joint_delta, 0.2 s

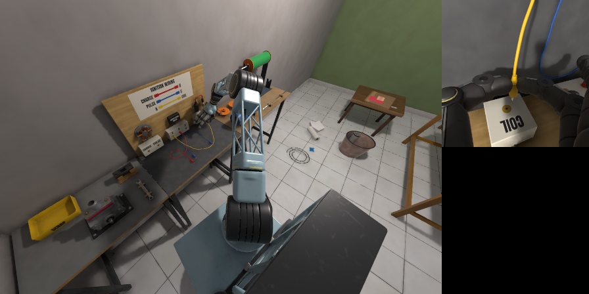R joints 43 60 22 67 5 62 -131, 812 -335 62, 10 39 -91, -16 91 38, 4, tips 0 -16 157, 30 94 176, 0 11 160, -30 95 177. Torso joints 531. Base. Camera 1 155 830, 52 -41 -75, -62 -78 0

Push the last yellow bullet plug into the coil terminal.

R498554508415525574493496t500517488i500501500m500473480r500500500 B500500500
